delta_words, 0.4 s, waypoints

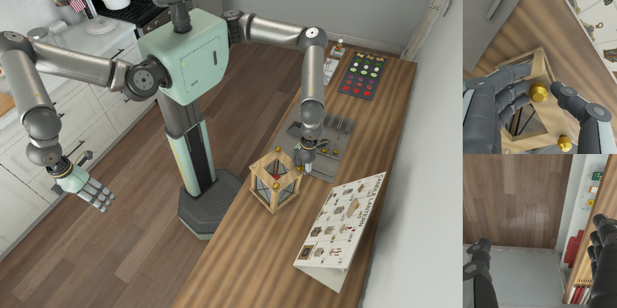R -505 765 431, 0 100 0, 94 -1 -33, 126, tips 0 -75 145, 23 74 147, 0 74 147, -23 74 147. L 237 966 652, 0 100 0, 18 0 -98, 26, tips 0 23 145, 23 -21 147, 0 -21 147, -23 -21 146. Base. Camera 1188, -5 80 60, 100 6 0

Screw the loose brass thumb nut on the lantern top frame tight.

R right 0m500500500r500500500 L left 4 up 1 away 6 ccw 52 open 1t500501500i500500500m500500500r500499500 B500500500
